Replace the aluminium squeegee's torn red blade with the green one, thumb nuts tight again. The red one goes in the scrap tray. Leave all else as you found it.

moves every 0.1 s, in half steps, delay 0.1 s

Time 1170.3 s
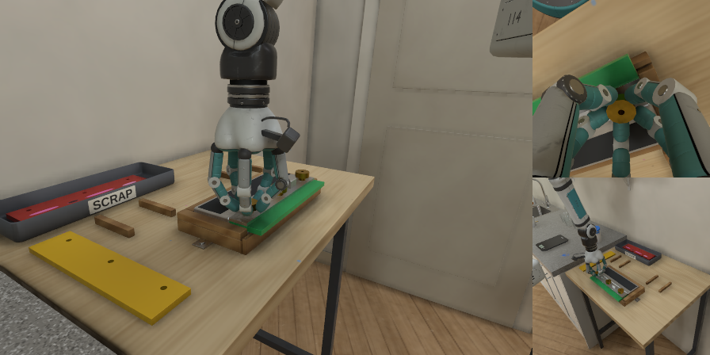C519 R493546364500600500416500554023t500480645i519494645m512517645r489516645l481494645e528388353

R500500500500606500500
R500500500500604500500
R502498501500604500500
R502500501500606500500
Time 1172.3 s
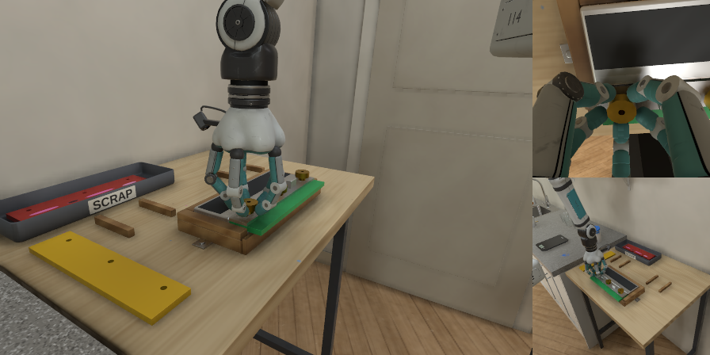C519 R493545364500600500598500518030t500477645i522494645m514520645r486518646l478493645e528388353

R502498501499400502500i502499501
R502498501500398500500t500498501r499501501
R502498501500396500500t500498501i501499500m501501500r499501501l499500501
R503498499500396500500i501499500r499501501
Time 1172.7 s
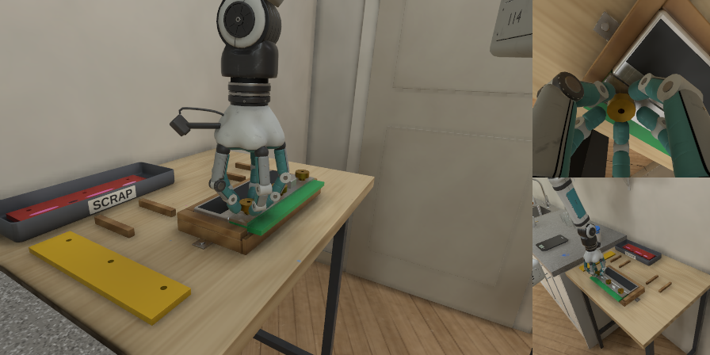C519 R493545364500600500566500575033t500476646i524493646m514521646r486520646l476492646e528388353

R504500501500396500500
R503500502500394500500t500499500
R502498501500394500500r500501500
R502498501500396500500
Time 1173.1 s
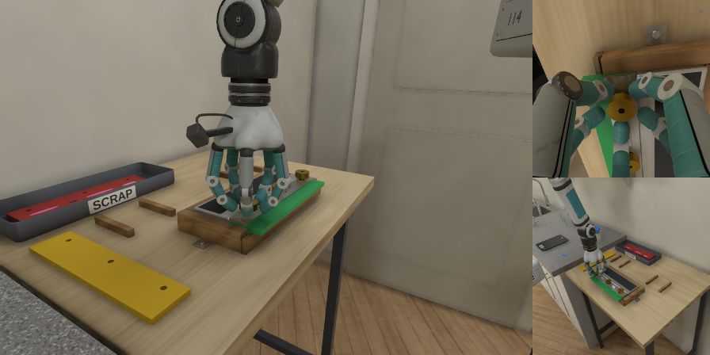C519 R493545364500600500482500598036t500474646i525492646m515521646r485521647l475492647e528388353

R502498501498396499500l499500500
R502498501498396499500
R502498501500396500500
R503500499500394500500
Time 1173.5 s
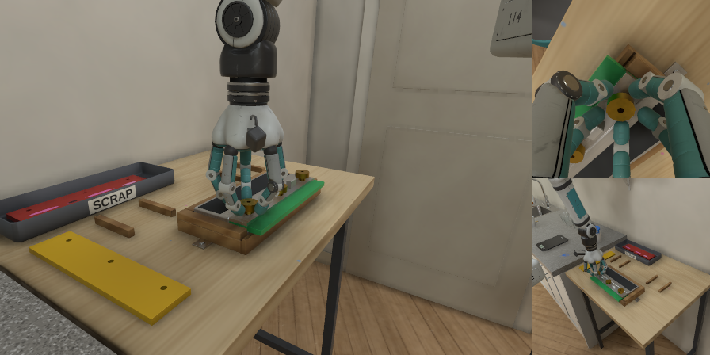C519 R493545364501600500424501565036t500474646i525492646m515521646r485521647l475492647e528388353

R503500499500394500500
R502498501500396500500
R502498501500396500500
R502498501500396500500
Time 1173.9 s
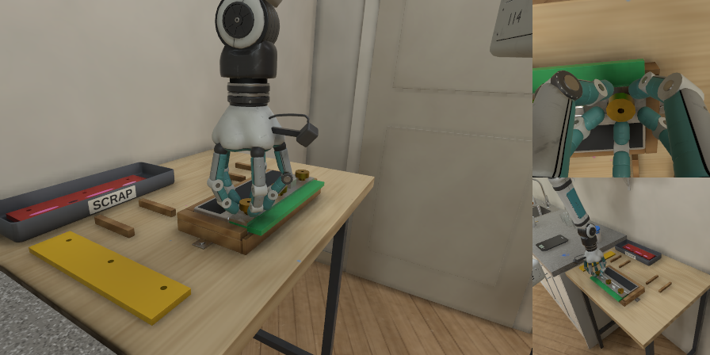C519 R493545364501600500402501481036t500474646i525492646m515521646r485522647l474492647e528388353

R502498501500396500500
R503498499500394500500
R503498499500394500500
R502498501498396499500
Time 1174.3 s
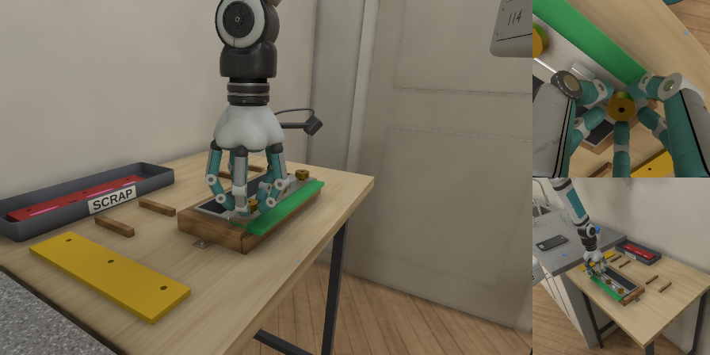C519 R493545364500600501446501416036t500474646i525492646m515521646r485522647l474492647e528388353

R502500501498396499500
R502500501499396502500
R502498501499396502500
R504498501500396500500r500499500l501500500
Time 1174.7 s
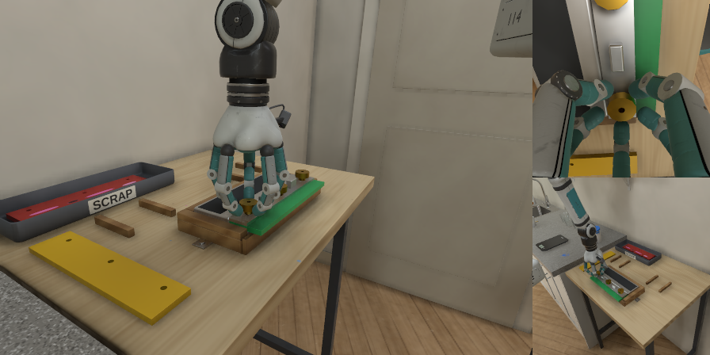C519 R493545364500600500512500401036t500474646i525492646m515521646r485522647l474492647e528388353

R504498501500394500500t500504500i496501500m498497500r502496500l504501500
R502498501500396500500r503496500l505501500
R502498501500428500500t500504500i496501500m498496500r503496500l505501500
R502498501500470500500t500504500i496502500m498496500r502497500l504501500
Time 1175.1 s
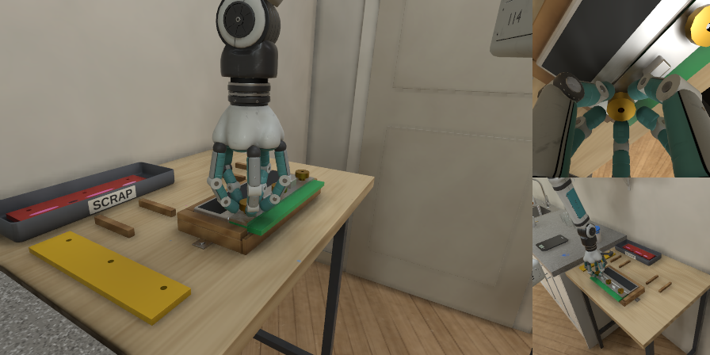C519 R493545364500600500583500444030t500477646i522493646m514519646r487518647l478493647e528388353

R502498501499524502500t500501500i498501499m499498499r502497499l503501499
R502500501499572502500t500505498i492503496m496494497r505493496l508503496
R503500499500598500500t500508495i486505492m492490493r509488492l514504492
R502498501500604500500t500509495i485505492m491489492r509487491l515504491
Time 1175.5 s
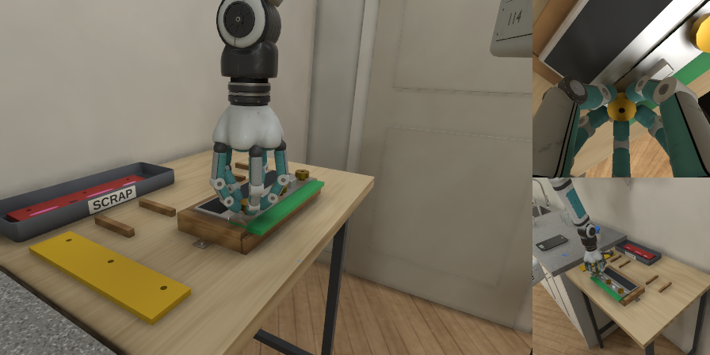C519 R493545364500600500571500429025t500479646i520493646m513517646r488517647l480494646e528388353

R502498501500604500500t500510495i484506491m490488492r510487491l516504491
R502498501500604500500t500509495
R502496501500606500500
R503496499500606500500m490489492
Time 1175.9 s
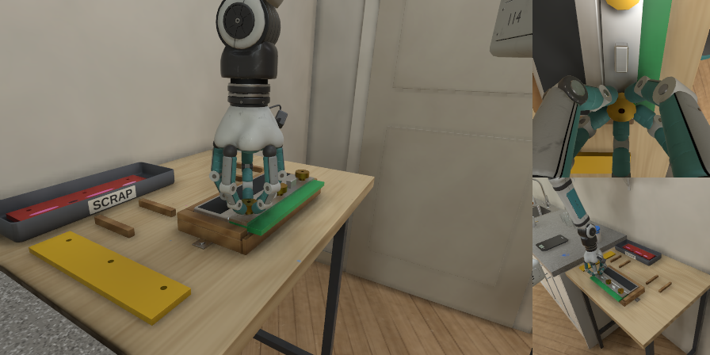C519 R493545364500600500490500401023t500481645i519493646m512515645r489515646l481495645e528388353

R503498499500604500500
R502496501500604500500
R502496501500606500500
R503498499500606500500
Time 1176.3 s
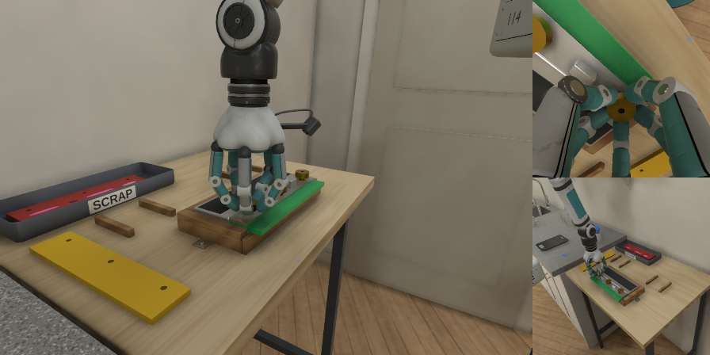C519 R493545364500600500428500430023t500481645i519493646m512515645r489515646l481495646e528388353

R503496499500604500500
R503496499500604500500
R503498499500606500500
R503496499500606500500
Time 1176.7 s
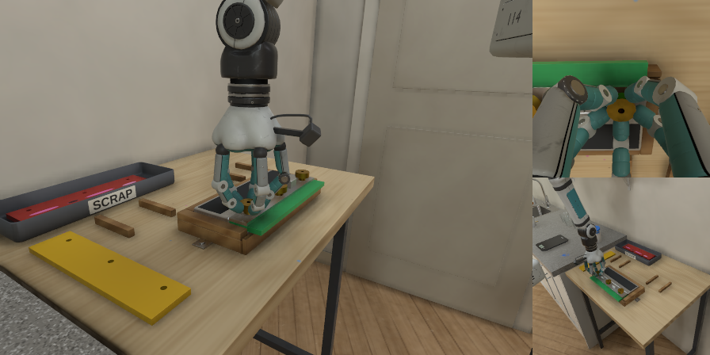C519 R493545364500600500400500502023t500481645i519493646m512515645r489515646l481495646e528388353

R502496501500604500500
R502498501500604500500
R501496498500606500500
R500496500500606500500
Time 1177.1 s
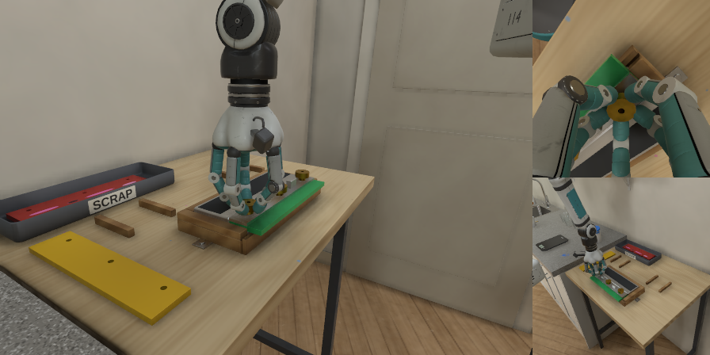C519 R493545364500600500432500573023t500481645i519493646m512515645r489515646l481495646e528388353

R502498501500604500500
R502496501500604500500i485507491l516502491
R502496501502606501500
R500498500502606501500
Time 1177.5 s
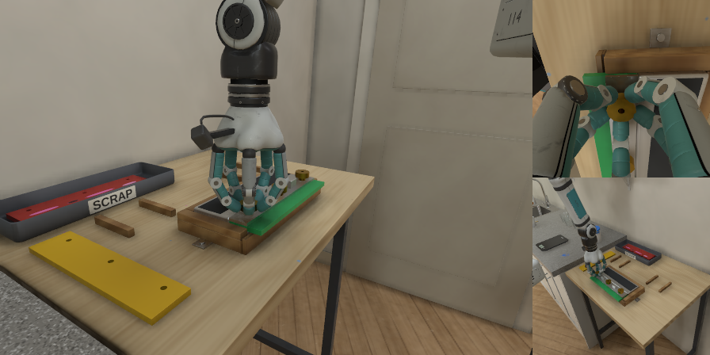C519 R493545364500600500515500599023t500481645i519493646m512515645r488515646l481494646e528388353

R501496498499604502500
R502496501499604502500
R502498501500602500500
R502496501500600500500t500505498i490504495m494493496r507493495l510502495
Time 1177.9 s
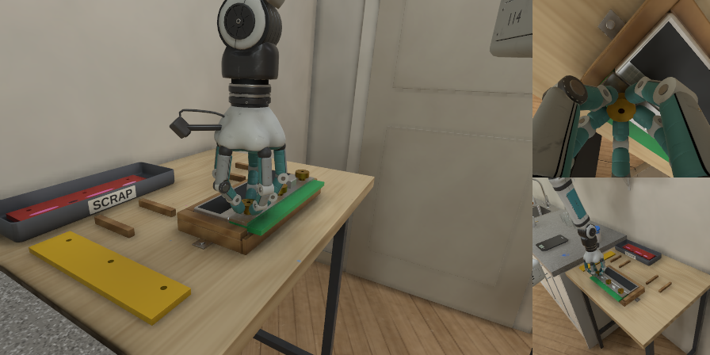C519 R493545364500600500581500559023t500481645i519494645m512515645r488515646l481494646e528388353

R502496501500600500500t500501499i498501499m499499499r501499499l502500499
R502498501500590500500t500499500i501500500m500501500r500501500l499500500
R502498501500554500500m500501500
Rt500499500i501500500m500501500r500500499
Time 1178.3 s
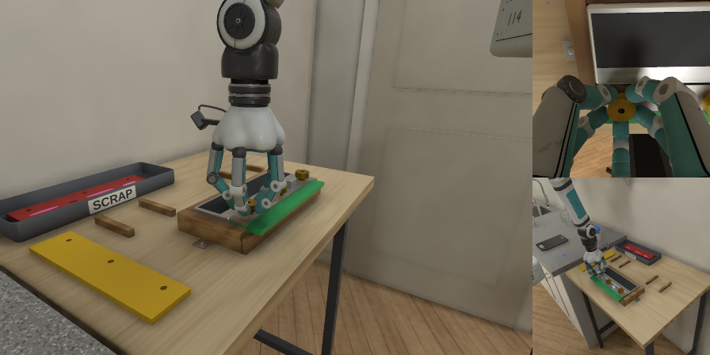C519 R493545364500600500600500495026t500479645i521493646m513517646r487517646l479494646e528388353

R503498499m500501500r499500500l500499500
Rt500498500i502499500m501502500r498501500l499498500
Rl498498500
Rr499501500
Rt500498500i502500500m501501500r499503500l498499500
Rt500498500m501502500l498500500
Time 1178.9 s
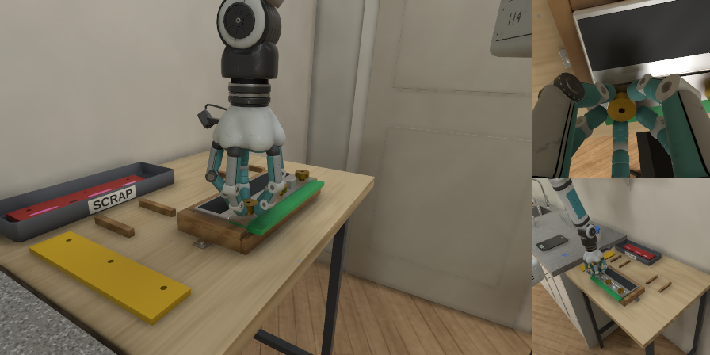C519 R493545364500600500600500492030t500477645i523492646m514519646r486518646l478492646e528388353

Rt500497501m501502501
Ri501500501
Rm501501501l499499501
hold
R503498499500474500500
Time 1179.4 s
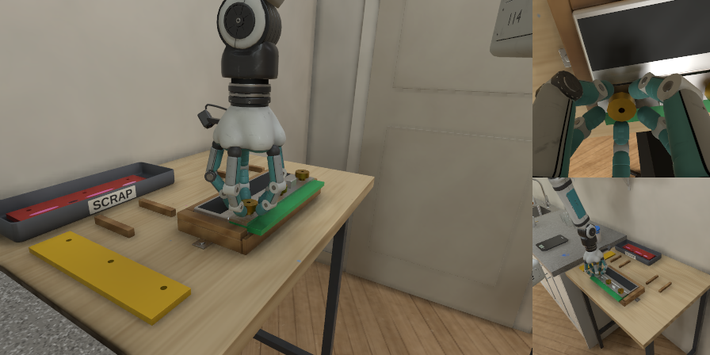C519 R493545364500600500600500492036t500474646i525492647m515521647r485521646l475492647e528388353

R503498499500434500500
R502498501500408500500
R502500501500400500500
R503500502500400500500
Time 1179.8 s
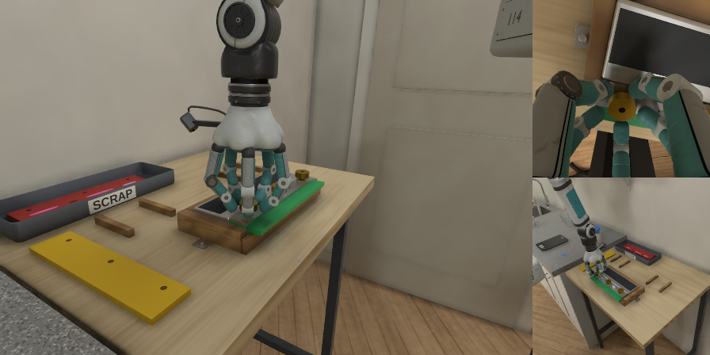C519 R493545364500600500590500543036t500474646i525492647m515521647r485521646l475491647e528388353

R502498501499398502500
R502498501499396502500
R502498501500396500500
R503498499500396500500
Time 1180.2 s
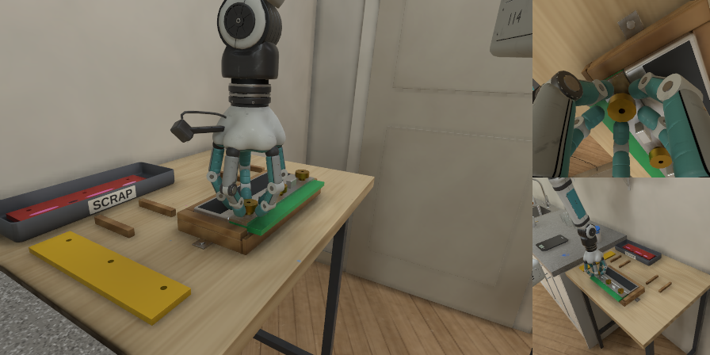C519 R493545364500600500534500594036t500474646i525492647m516521647r485521646l475491647e528388353

R503498499500396500500
R503498502500394500500
R502498501500394500500
R502498501500396500500
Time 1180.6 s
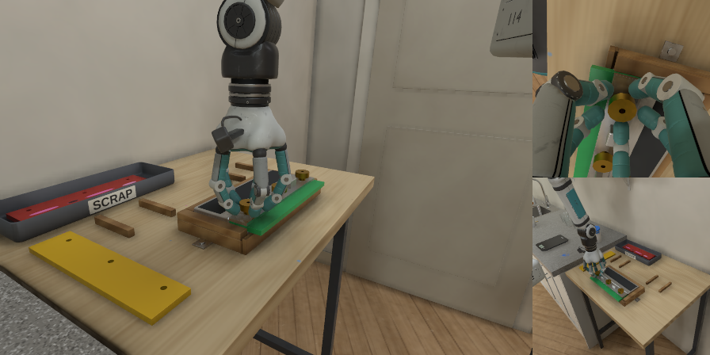C519 R493545364500600500457500590036t500474646i525492647m516521647r485521646l475491647e528388353

R502498501500396500500
R502500501500396500500
R502500501500396500500
R503498499498396499500
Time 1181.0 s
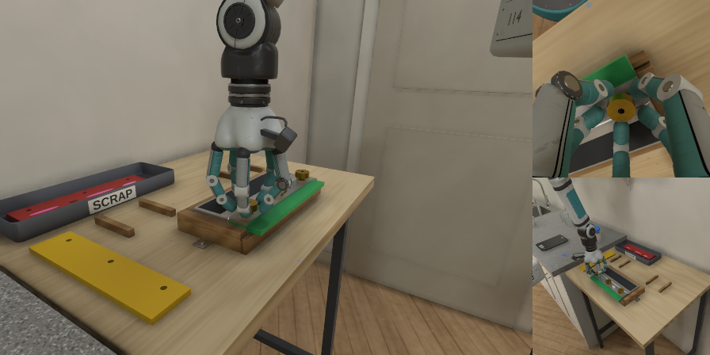C519 R493545364500600500405500533036t500474646i525492647m516521647r485521646l475491647e528388353

R503498499500394500500
R502498501500394500500
R502498501500396500500
R502498501500396500500
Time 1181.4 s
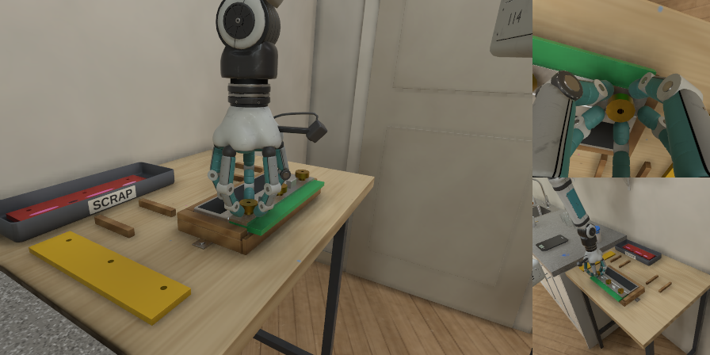C519 R493545364500600500415500447036t500474646i525492647m516521647r485521646l475491647e528388353

R503498499500396500500
R503498499500396500500
R502498501500394500500
R502500501500394500500
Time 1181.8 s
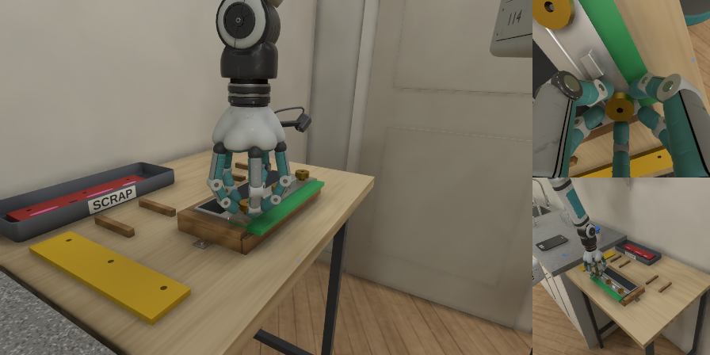C519 R493545364500600500469501405036t500474646i525492647m516521647r485521646l475491647e528388353

R502500501500396500500
R503498502500396500500
R503498502500396500500t500501501i497501500m499498500r501499501l503501500
R503498499500398500500t500504501i495502500m497496500r502497501l506502500
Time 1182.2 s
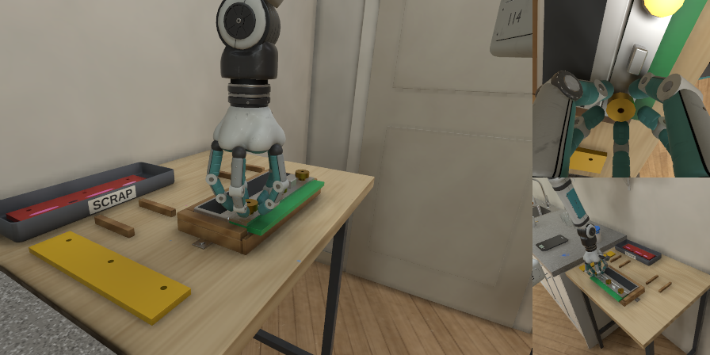C519 R493545364500600501555501417036t500474647i524492647m515521647r485521646l475492647e528388353

R503498499500404500500t500505500i494502499
R502498501499438502500i498501499r502497499l502501499
R502498501499482502500t500504498i493502497m496496497r504495497l506502497
R503498499500536500500t500508496i488503494m493491494r507490494l512504494
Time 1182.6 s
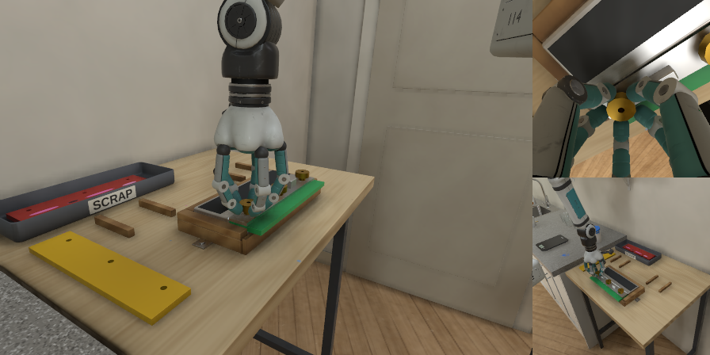C519 R493545364499600500587501450028t500478647i521494647m513517647r487518647l480493647e528388353

R503498499500580500500t500509496i487504494m493490494r507490494l512504494
R502498501500600500500t500509495i488505493r506490494l512504493
R502498501500606500500t500510495i486506492m493490494r507489493l514504492
R503498499500606500500t500511494i484506491m491488492r508487491l516504491
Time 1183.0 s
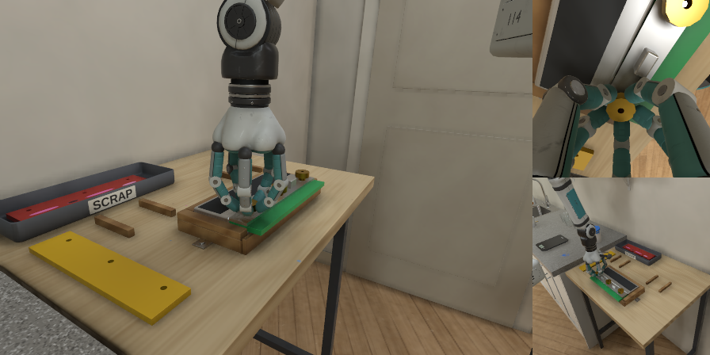C519 R493545364500600501544501410024t500479646i519493646m511516645r489517646l481494646e528388353

R503498499500604500500r508486491
R503498499500604500500i484507491
R502496501500606500500i485507491
R502496501500606500500
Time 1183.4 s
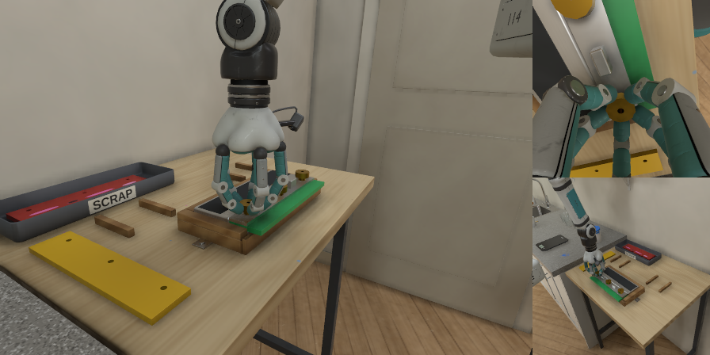C519 R493546364500600501457501410023t500480646i519494646m511515645r489516645l482494646e528388353

R503498499500604500500
R504498501500604500500
R504496501500606500500
R503496499500606500500
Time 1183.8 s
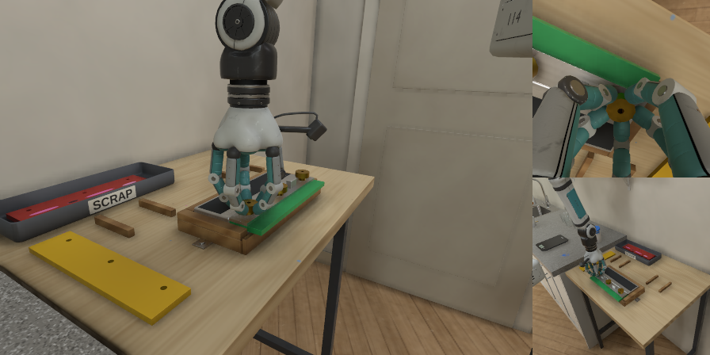C519 R493546364501600500409501458023t500480646i519494646m511516645r489516645l482494646e528388353

R502498501500604500500
R502498501500604500500m493488493r507486492l517504491
R502496501500606500500
R502496501502606501500
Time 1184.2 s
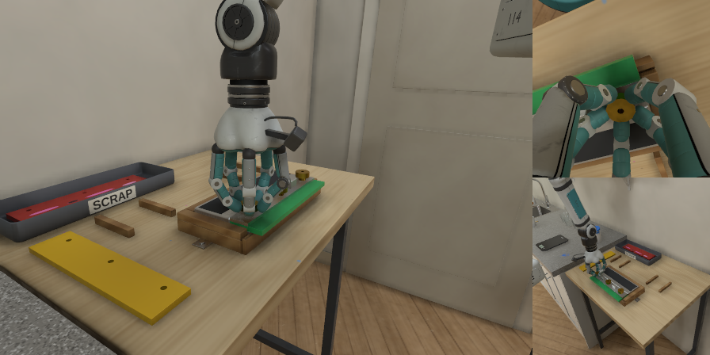C519 R493546364501600500407501536023t500480646i519494646m511515645r489516645l482494646e528388353

R503498499502604501500
R503498499499604502500
R503498499499606502500
R503496499500606500500
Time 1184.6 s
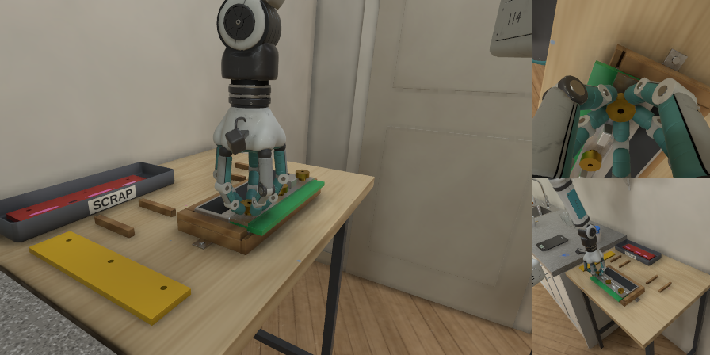C519 R493546364500600500460500592023t500480646i518494646m511516645r488516645l482494646e528388353

R503496499500604500500
R501498498500604500500
R501498498500604500500
R500498500500604500500
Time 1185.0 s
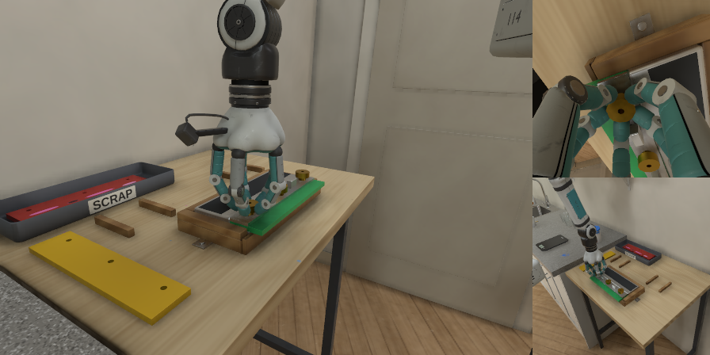C519 R493546364500600500538500593023t500480646i519494646m511516645r488516646l482494646e528388353

R500498500500604500500
R501496498502602501500
R500496500502600501500t500505497i492504496m497493496r504492496l509502495
R500498500500600500500t500501500i499500500m499500500r500499500l500500501
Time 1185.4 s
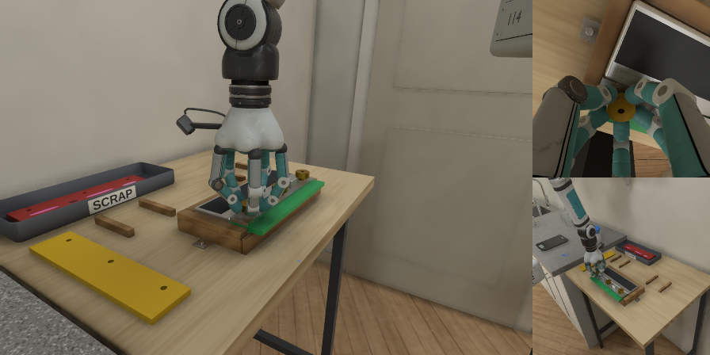C519 R493546364500600500595500531024t500480646i519494646m511516645r488517646l482494646e528388353

R500498500500586500500t500499500i501500500m500501500r499500500l499500500
R500498500500546500500r499500500
Rt500499499i500500499m500500499r499500499l499499499
Ri501500499m500500499r499500499
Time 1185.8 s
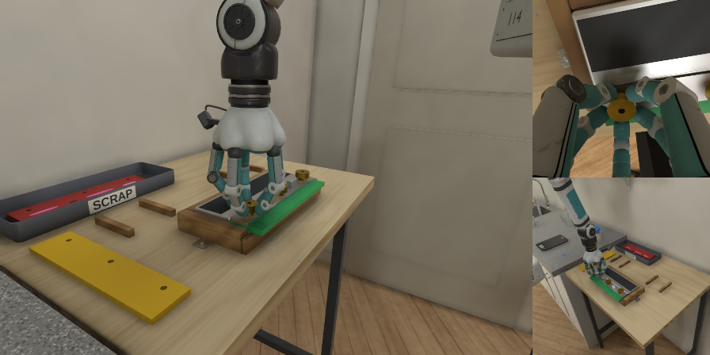C519 R493546364500600500600500492028t500478646i521493646m512518646r487518646l480494646e528388353

Rt500497500i503499499m501502499r498502499l497498500
Rl498499500
R503498499499470502500m501502500
R503498499499430502500l498500500
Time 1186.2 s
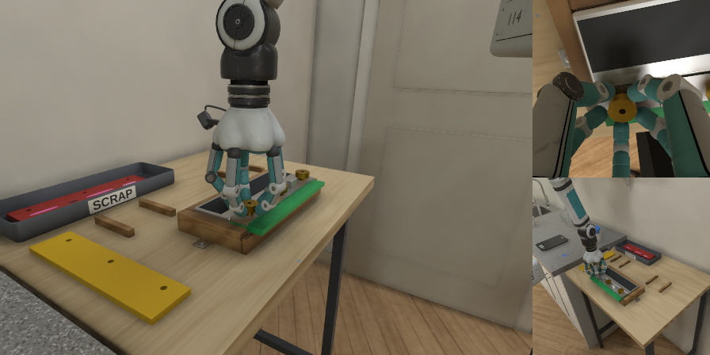C519 R493546364500600500600500495032t500476646i523493645m513519645r486520645l478493646e528388353

R503498502500406500500i501500501m501501501r500500501
R503498502500400500500t500499501r500500501
R502498501500400500500i501500501m501501501r500501501l498499501
R502498501500398500500
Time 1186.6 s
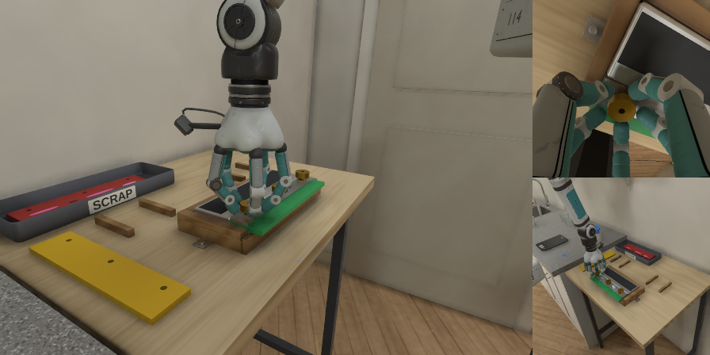C519 R493546364500600500574500568034t500475646i524492646m514521646r485521646l476492646e528388353

R502498501499396502500t500499500i501499500m501501500r499501500
R503500499499396502500
R502500501500396500500m501500500
R502498501500394500500
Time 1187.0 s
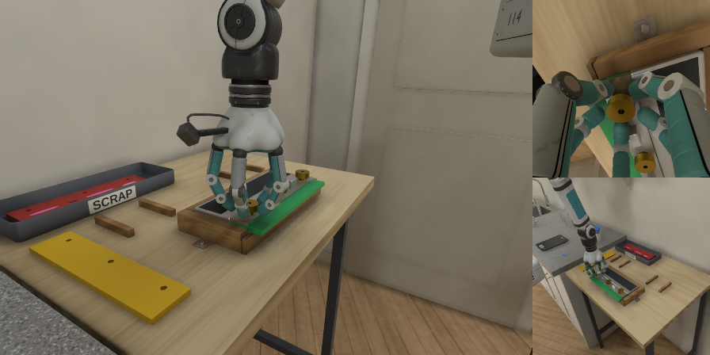C519 R493546364500600500514500599036t500474647i525492646m515521646r485521646l475492647e528388353

R502498501500394500500
R503498502500396500500
R503498499500396500500
R503498499500396500500
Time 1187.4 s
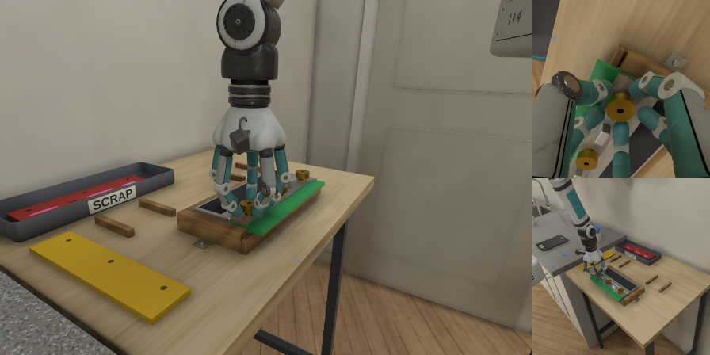C519 R493546364500600500431500572037t500474646i525492646m516521646r484522646l475492647e528388353

R502498501500394500500
R502498501500394500500
R502498501500396500500
R502500501500396500500
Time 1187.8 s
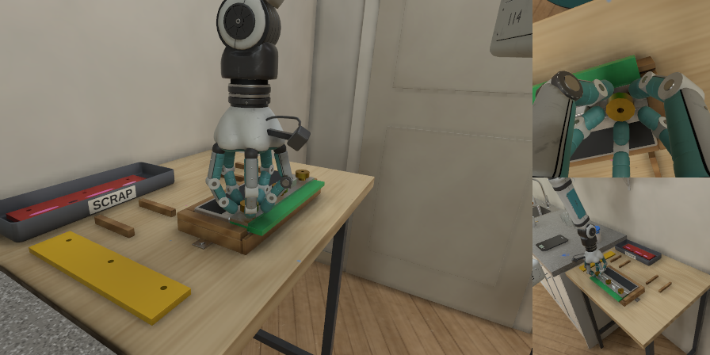C519 R493545364500600500400500501037t500474646i525492646m516521646r484522646l475492647e528388353

R502500501500396500500
R503498499500396500500
R503498499500394500500
R502498501500394500500
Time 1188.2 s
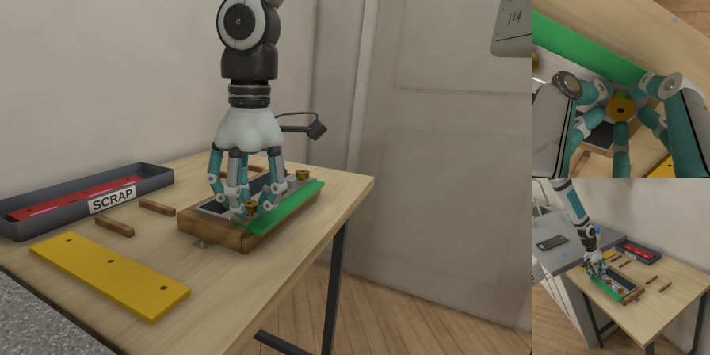C519 R493546364500600500422500437037t500474646i525492646m516521646r484522646l475492647e528388353

R502498501500396500500
R502498501500396500500
R502498501500396500500
R502498501500396500500
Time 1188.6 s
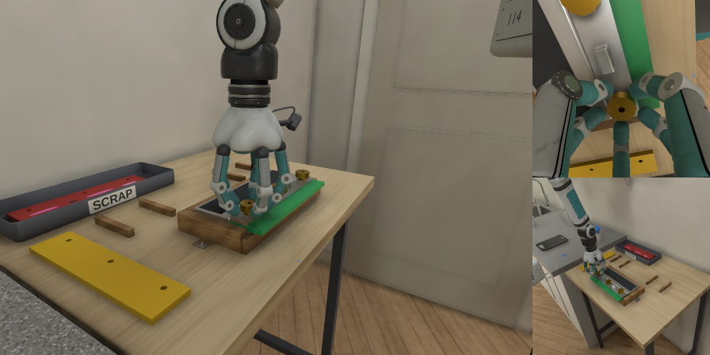C519 R493546364500600500501500400037t500474646i525492646m516521646r484522646l475492647e528388353

R504498501500394500500
R504500501500396500500t500502500i499501500m499499500r501499500l503501500
R502500501500398500500t500505500i496501500m497497500r503497500l505502500
R502498501500406500500l505502500
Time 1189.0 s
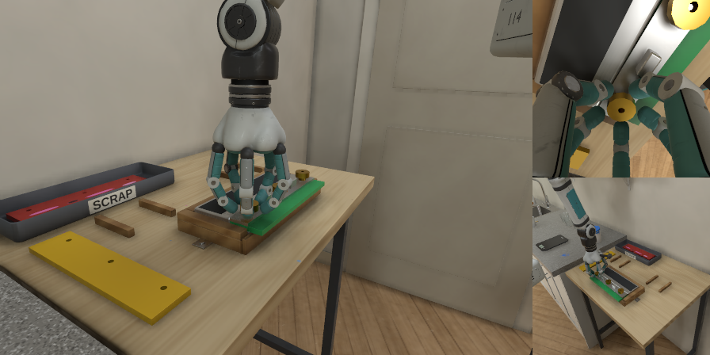C519 R493546364500600501572500430034t500476647i524492646m515520646r485521646l477492647e528388353

R502498501500442500500t500505500i496501500m497496500r502496500l504502499
R502498501500488500500i496502500r502496500l503501500
R502498501499542502500t500502498i497501498m498496498r502497498l505501497
R503498499499584502500t500507496i491503495m494491494r506492495l511504494
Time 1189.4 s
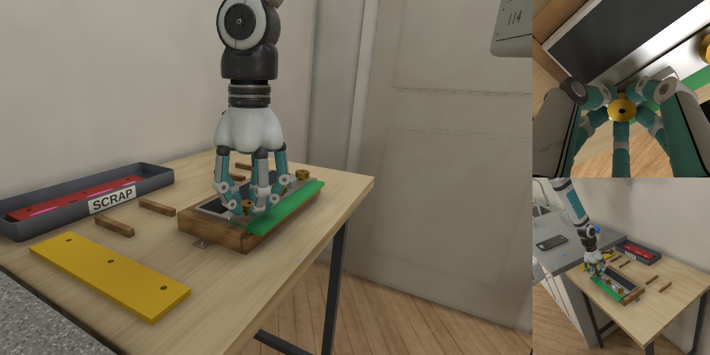C519 R493546364500600501584500445027t500479647i520493646m513518647r487517647l480494647e528388353

R503498499500602500500t500511493i485505491m489486490r509487491l517505490
R502498501500604500500t500512494
R502498501500604500500
R503496499500606500500t500511495r507489493
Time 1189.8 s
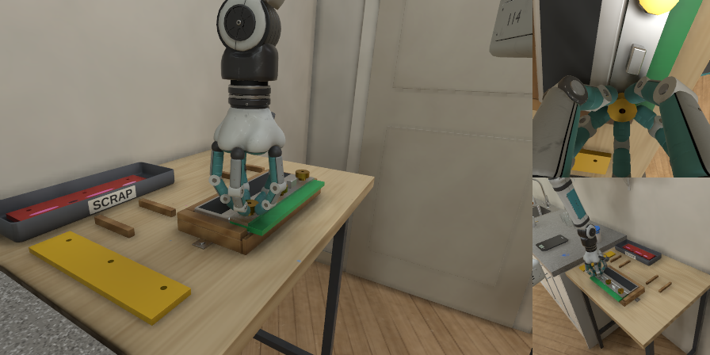C519 R493546364500600500514500401024t500480645i519493645m513517646r489516645l483494645e528388353

R503496499500606500500
R503496499500604500500i486506492
R503496499500604500500
R503496499500606500500
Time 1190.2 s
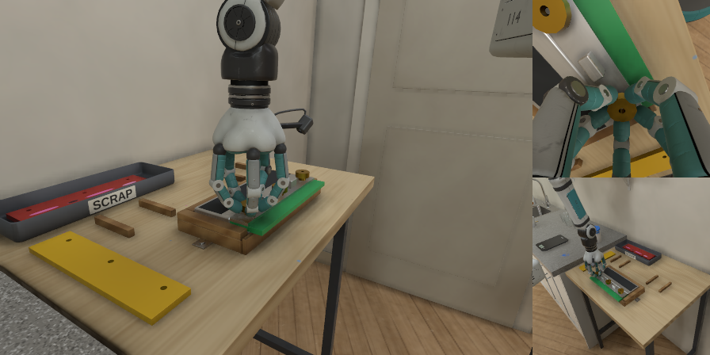C519 R493546364500600500447500415024t500480646i519493645m512517646r489516645l483494645e528388353

R503496499500606500500
R501496498500604500500
R501496498500604500500
R501496498500604500500
